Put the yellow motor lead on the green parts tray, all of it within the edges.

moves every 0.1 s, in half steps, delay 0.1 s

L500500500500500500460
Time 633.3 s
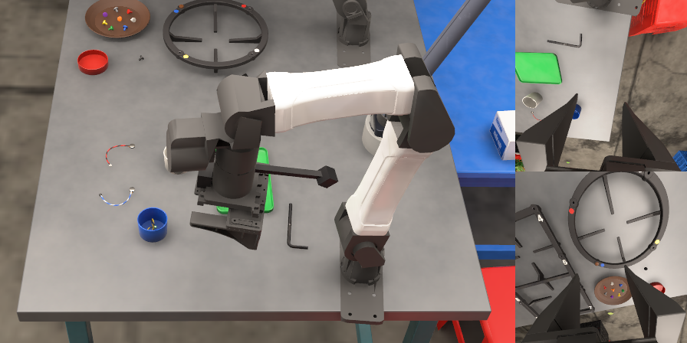C549 R484764611499600499494499400075 L515756448499600501496501400075

L493502505499496502460
L481506510497488503460
L461510522496476507466
L439514532494462510500
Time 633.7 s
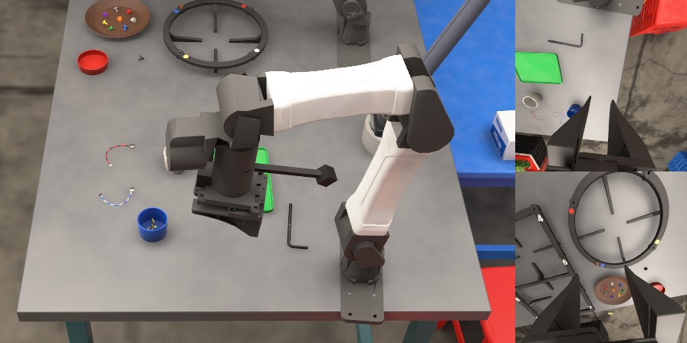C549 R484764611499600499494499400075 L514756450499600501498501400016

L420518540491452516500
L407522545490444518500
L403526547490438521500
L402528548489436522500
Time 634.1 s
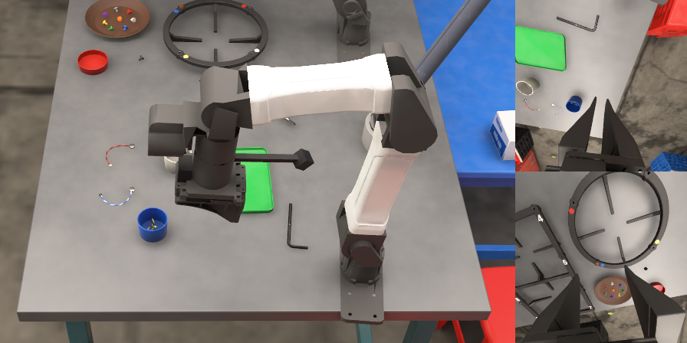C549 R484764611499600499494499400075 L504759456495600497516498401016

L403528547489434522500
L402526545489434522500
L403526544489434522500
L406530544489434522500
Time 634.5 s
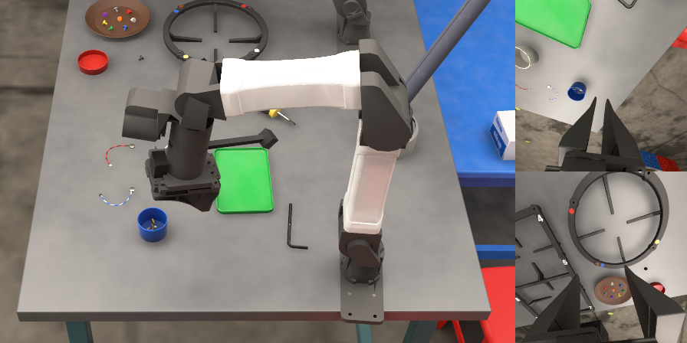C549 R484764611499600499494499400075 L492763464489599491541496409016

L408536541489434522500
L411544538491434524500
L419548531491438524500
L427548525492444522500
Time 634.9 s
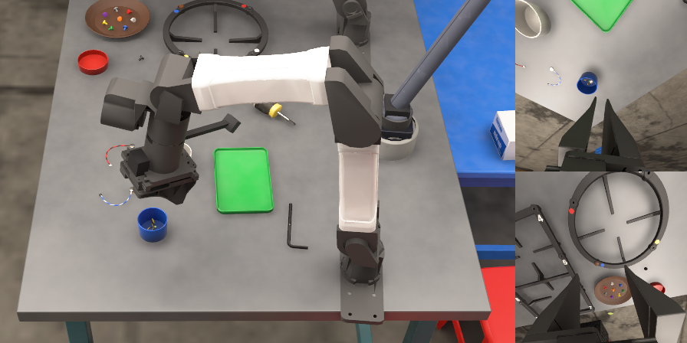C549 R484764611499600499494499400075 L481770471486597483564496423016

L442542516492452519500
L457534508494462516500
L470522501
L481514497497482510500
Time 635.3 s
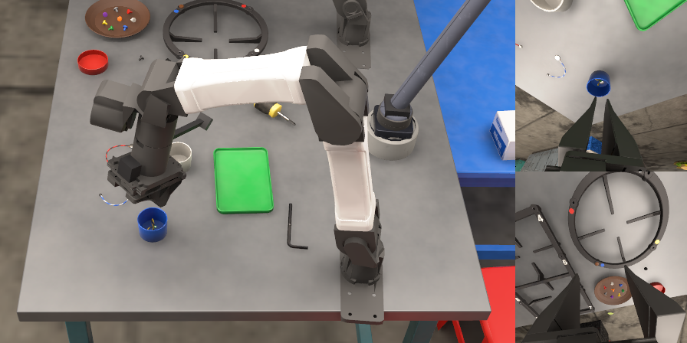C549 R484764611499600499494499400075 L475775473483596477577498436016

hold
L490504499
hold
hold
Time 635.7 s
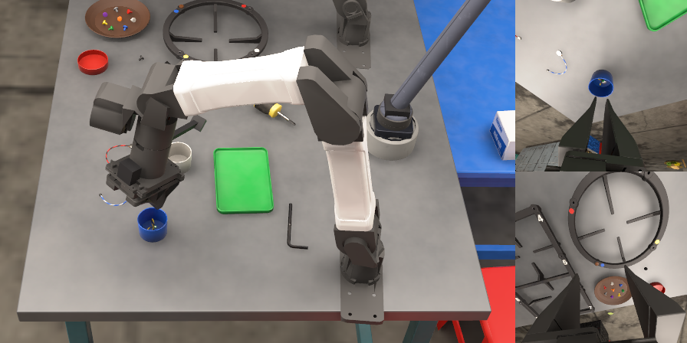C549 R484764611499600499494499400075 L474776473482595476579500439016

hold
L494504498
L494514498494498500500
L491528498492498501500
L490548497489498501500
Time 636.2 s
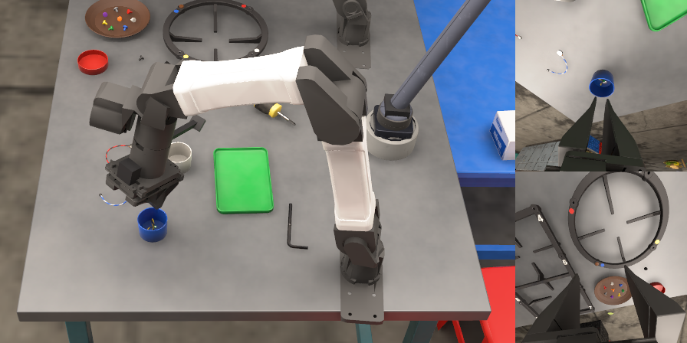C549 R484764611499600499494499400075 L474777473482595475579499439016

L490562497489498501500
L487564497
L483558499
L480546499496498507500
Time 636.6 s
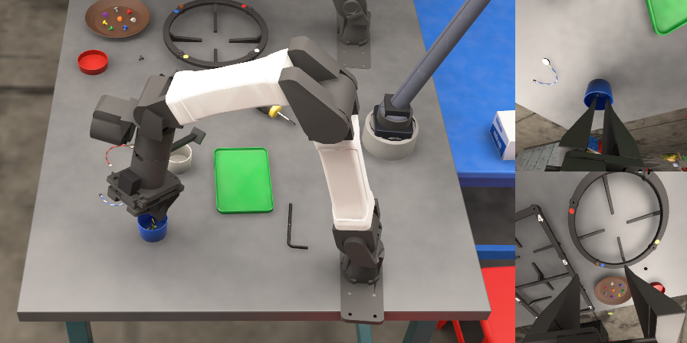C549 R484764611499600499494499400075 L474786473485595471579494439016

L483536499
L486526498
L488518498
L490512499499498504497
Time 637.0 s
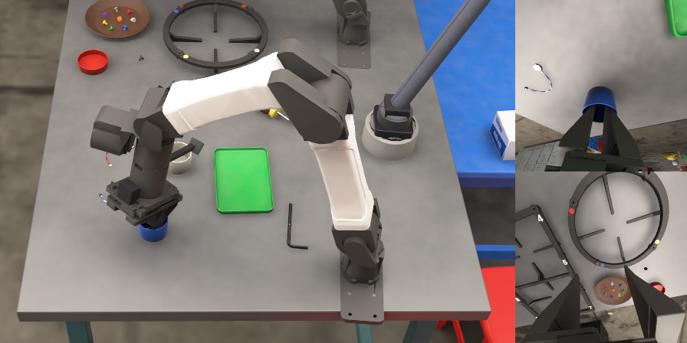C549 R484764611499600499494499400075 L473791473483594470579495439016

hold
L494508500500498503497
L496506499
hold
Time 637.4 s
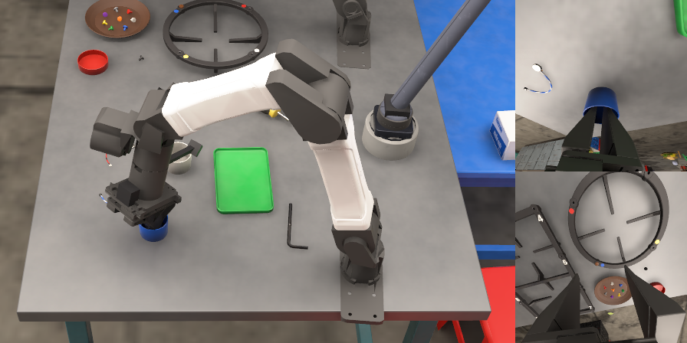C549 R484764611499600499494499400075 L473791473483594470579495439012

hold
hold
hold
L496504499499498502497
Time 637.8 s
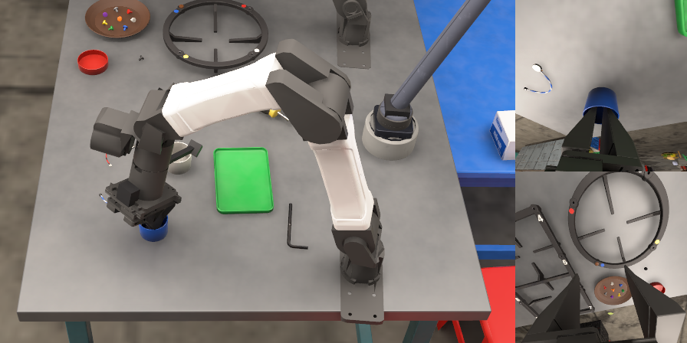C549 R484764611499600499494499400075 L473791473483594470579496439011

hold
hold
L496504499499498502497
hold
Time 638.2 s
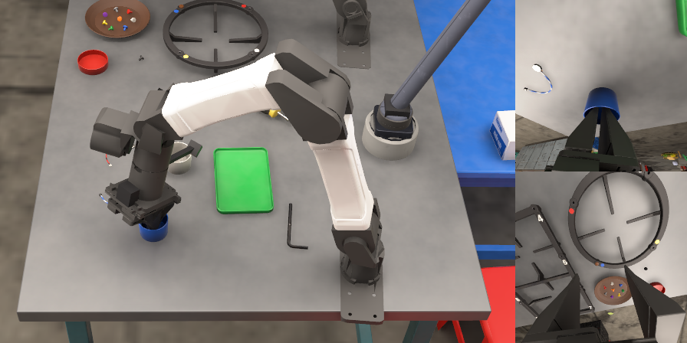C549 R484764611499600499494499400075 L472792473482594470579496439002

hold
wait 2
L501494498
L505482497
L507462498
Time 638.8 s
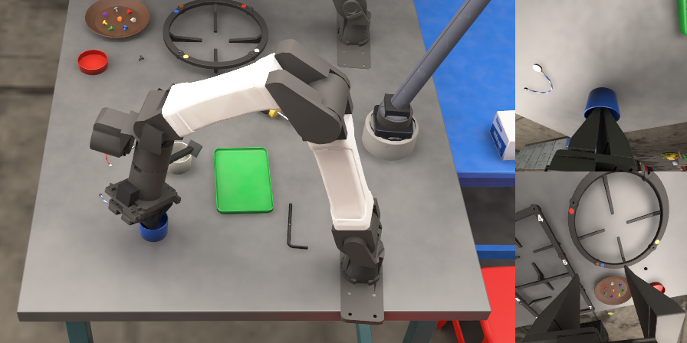C549 R484764611499600499494499400075 L472791473482594471579496439002

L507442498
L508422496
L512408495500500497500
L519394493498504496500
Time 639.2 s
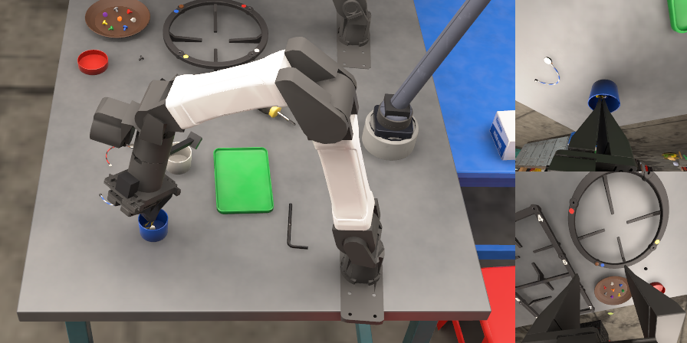C549 R484764611499600499494499400075 L471783473479594471579499439003

L529388496498512493500
L559400513496520489500
L595422530496526486500
L625454547496528486500
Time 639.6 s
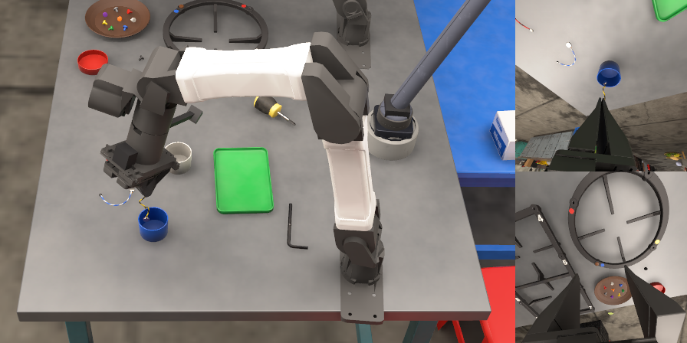C549 R484764611499600499494499400075 L472767475475593473576501436002

L637482558496528486500
L635508564496528489500
L622522569496524492500
L603530563498518496500
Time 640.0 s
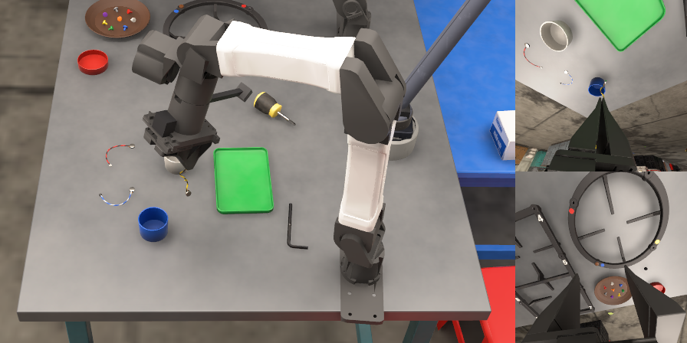C549 R484764611499600499494499400075 L492764484476594476564496423002

L586530556498512499500
L563528543499508502500
L540522531
L519516518502500504500
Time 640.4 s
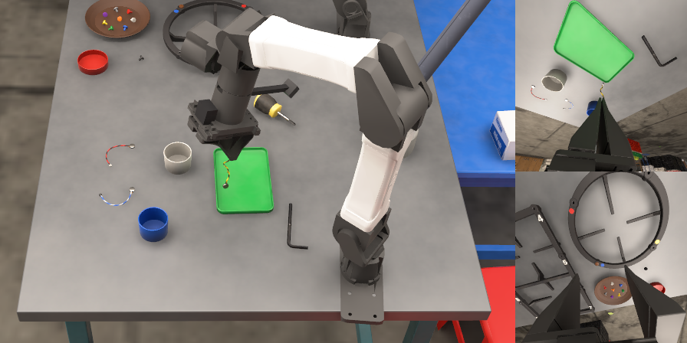C549 R484764611499600499494499400075 L506768493477595477555493417002

L505508509
L498504506
hold
hold
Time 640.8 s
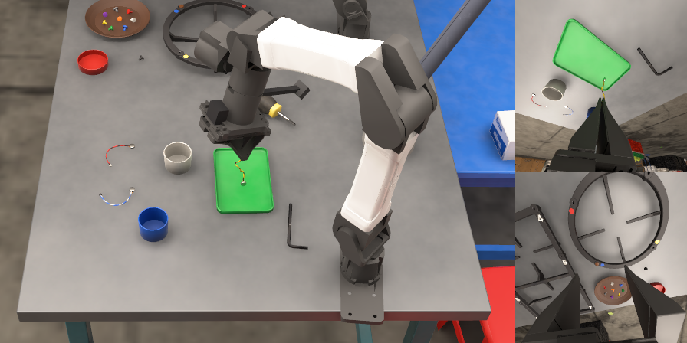C549 R484764611499600499494499400075 L509770494477595478554494416002

hold
hold
hold
hold
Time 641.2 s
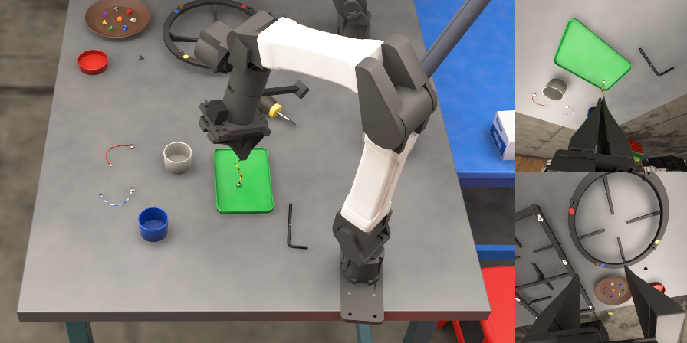C549 R484764611499600499494499400075 L508770495476595478554494416002

hold
hold
hold
hold
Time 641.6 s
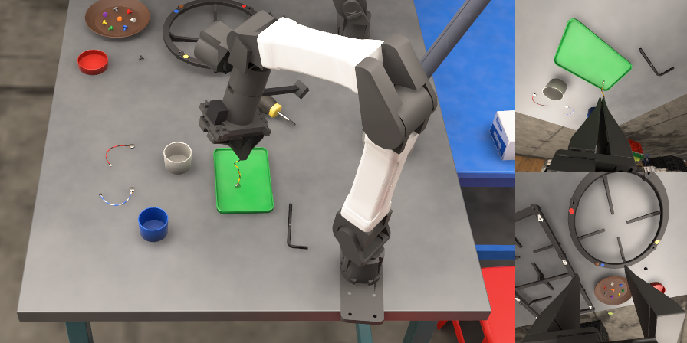C549 R484764611499600499494499400075 L508770495476595478554494416002

hold
hold
hold
L495516503
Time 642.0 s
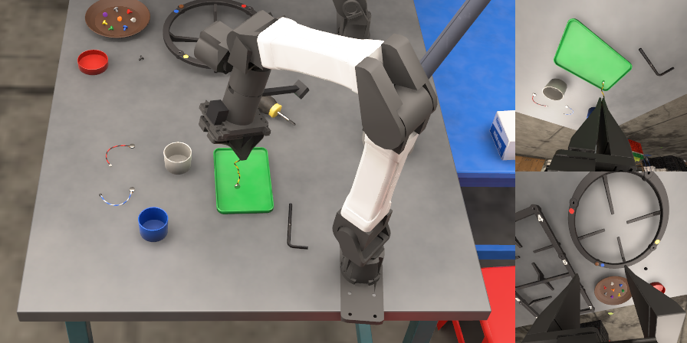C549 R484764611499600499494499400075 L508770495476595478554494416002

L494534510
L493560523
L492578540
L492580550
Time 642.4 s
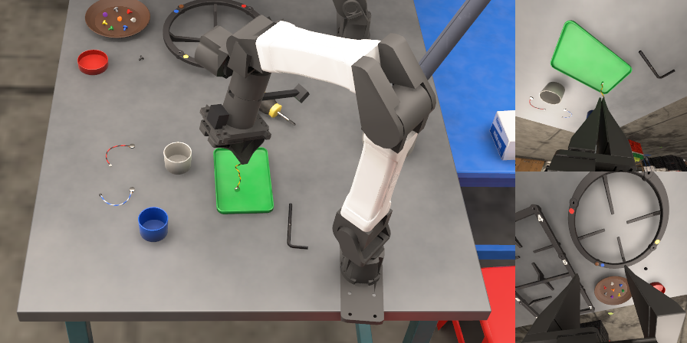C549 R484764611499600499494499400075 L509775495478595476554492416002

L492574556
L491562555
L491550548505494509500
L489536538
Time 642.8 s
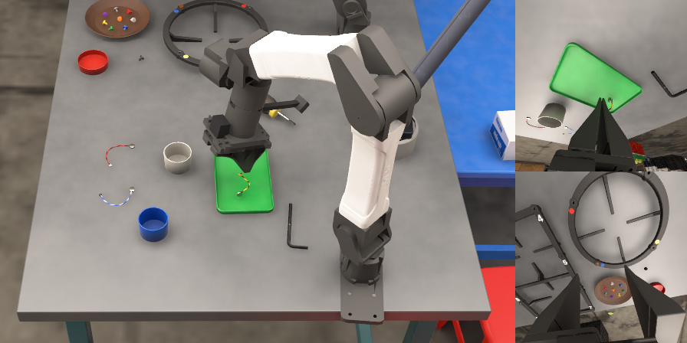C549 R484764611499600499494499400075 L511786502478595476553491416002

L490524528
L489514517
hold
hold
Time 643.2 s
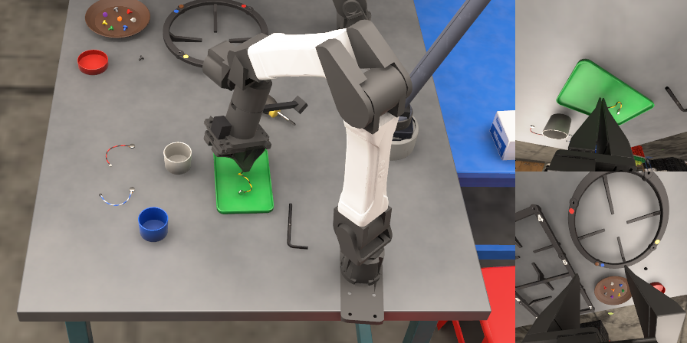C549 R484764611499600499494499400075 L510790506476595478554494416002

hold
hold
hold
hold
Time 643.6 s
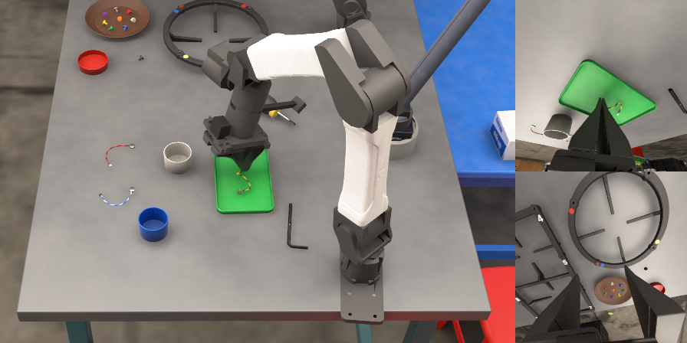C549 R484764611499600499494499400075 L510790506476595478555494417002

hold
L497502500500498503516
hold
hold
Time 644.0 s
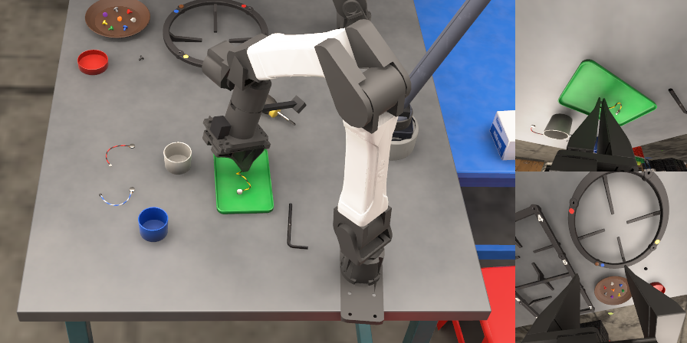C549 R484764611499600499494499400075 L510790506476595478555494417018

hold
L494496500
L496486499
L496470499500498503522
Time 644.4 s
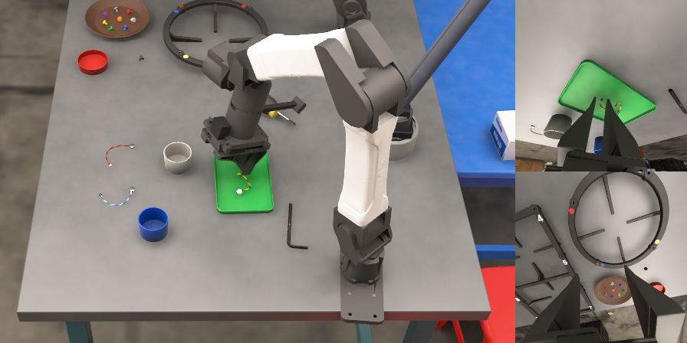C549 R484764611499600499494499400075 L510790506476595478555495417018

L497450497
L501432493
L506418487
L514412480494498498500
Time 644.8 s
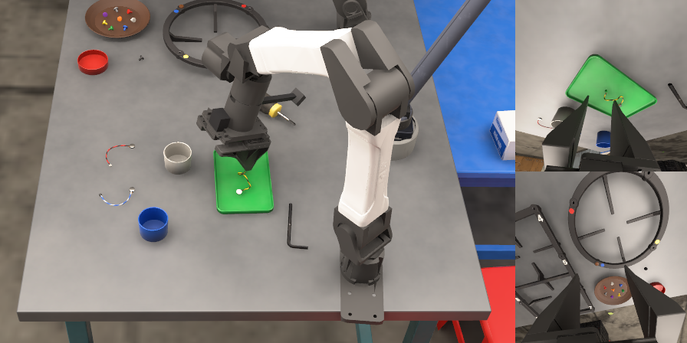C549 R484764611499600499494499400075 L508783508474594481555498417040

L522414474
L527426468
L527442468
L524460471
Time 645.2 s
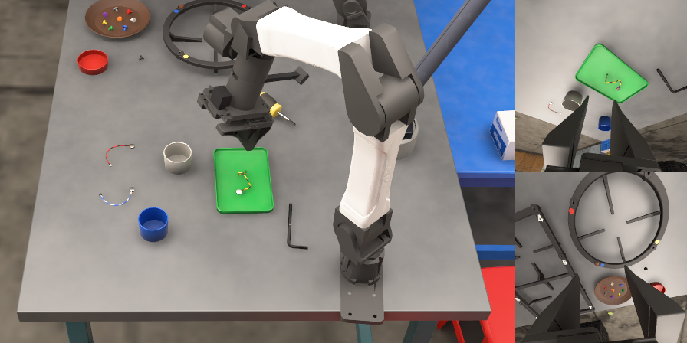C549 R484764611499600499494499400075 L509771507473594481555499416040

hold
L511488483
hold
hold
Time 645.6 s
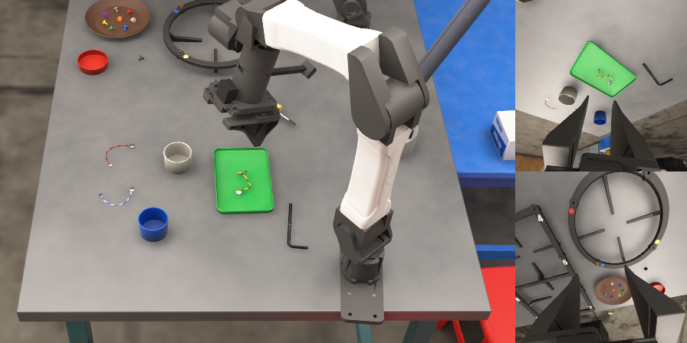C549 R484764611499600499494499400075 L512767504475595479555495417040

hold
hold
hold
hold
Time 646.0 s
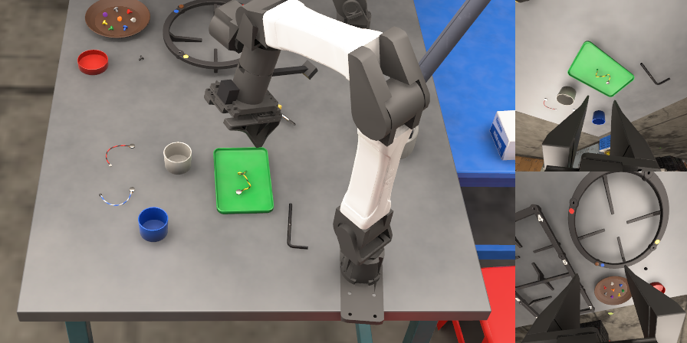C549 R484764611499600499494499400075 L512767504476595478555495417040

hold
hold
hold
hold
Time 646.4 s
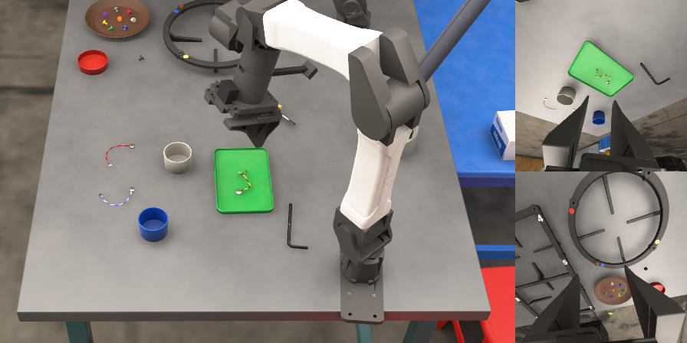C549 R484764611499600499494499400075 L512767504476595478555495417040

hold
hold
hold
hold
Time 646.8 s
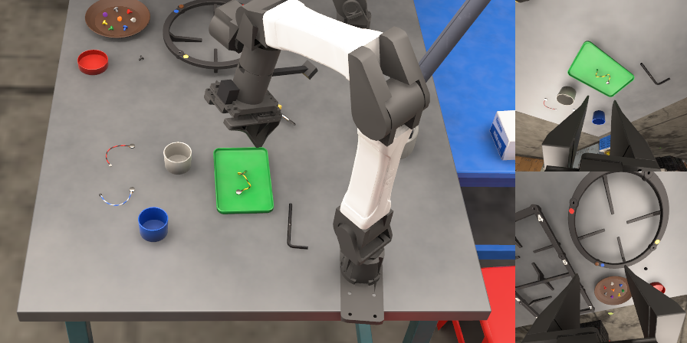C549 R484764611499600499494499400075 L512767504476595478555495417040

hold
hold
hold
hold
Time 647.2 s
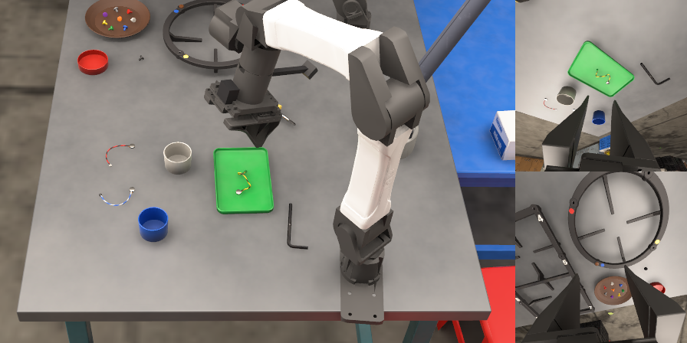C549 R484764611499600499494499400075 L512767504476595478555495417040

done
